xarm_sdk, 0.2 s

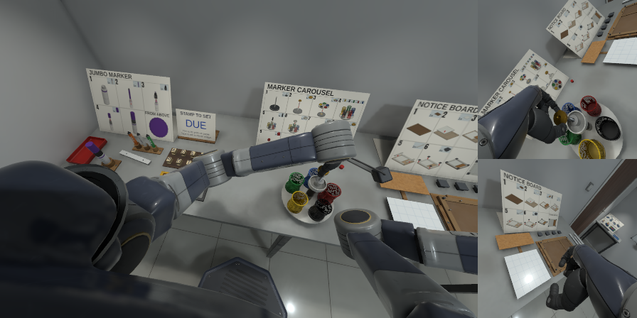R 421 -474 252, 14 2 -99, 74 -67 9, 22, tips 17 21 107, 17 72 108, 6 44 74, -10 40 66, -21 39 60. L 473 -99 227, 0 0 -100, -95 33 0, 14, tips 15 -27 124, 15 -66 125, 6 -45 63, -11 -43 56, -22 -42 51. Base. Camera 102 27 681, 55 23 -81, 39 -92 0
right.set_servo_cartesian([420.6, -474.5, 252.3, 175.1, -6.2, 48.3])
right.set_gripper_position(196)
right.move_thumb(16.7, 21.0, 106.6)
right.move_index(16.7, 72.3, 107.5)
right.move_middle(6.4, 43.9, 73.9)
right.move_ring(-9.7, 40.3, 66.0)
right.move_little(-21.0, 38.7, 59.7)
left.set_servo_cartesian([473.4, -98.6, 227.1, -179.8, 0.2, -109.0])
left.set_gripper_position(124)
left.move_thumb(14.8, -26.8, 124.2)
left.move_index(14.8, -66.4, 125.0)
left.move_middle(6.3, -45.2, 62.8)
left.move_ring(-10.5, -42.6, 55.8)
left.move_little(-22.0, -41.6, 50.8)
base.move(0.0, 0.0, 0.0)

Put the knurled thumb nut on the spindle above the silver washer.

right.set_servo_cartesian([420.6, -474.6, 252.2, 175.1, -6.2, 48.3])
right.set_gripper_position(193)
right.move_thumb(15.9, 20.9, 106.6)
right.move_index(16.3, 71.8, 107.7)
right.move_middle(6.4, 43.9, 74.0)
right.move_ring(-9.8, 40.4, 65.5)
right.move_little(-20.8, 38.6, 59.7)
left.set_servo_cartesian([470.9, -106.1, 222.2, -179.8, 0.1, -108.9])
left.set_gripper_position(0)
left.move_thumb(16.0, -40.5, 120.9)
left.move_index(16.7, -52.5, 121.2)
left.move_middle(6.3, -44.6, 62.8)
left.move_ring(-10.8, -42.9, 55.5)
left.move_little(-21.3, -40.8, 51.4)
base.move(0.0, 0.2, 0.0)
